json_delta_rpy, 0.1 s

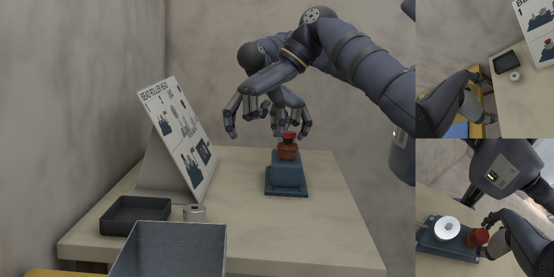R 400 -20 949, 0 0 -100, -98 20 0, 47, tips 15 16 124, 24 78 126, 6 78 126, -10 40 64, -22 40 58. L 478 331 1025, 0 0 -100, -97 -25 0, 75, tips 15 -2 124, 24 -91 126, 6 -92 125, -10 -40 66, -22 -39 60. Camera 465 1237 1215, 11 -97 -22, -99 -12 2

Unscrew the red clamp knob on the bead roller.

{"right": {"position": {"x": -0.5, "y": 0.2, "z": 0.1}, "rotation": {"roll": 0.0, "pitch": -0.1, "yaw": -11.6}, "grip": 0.50}}
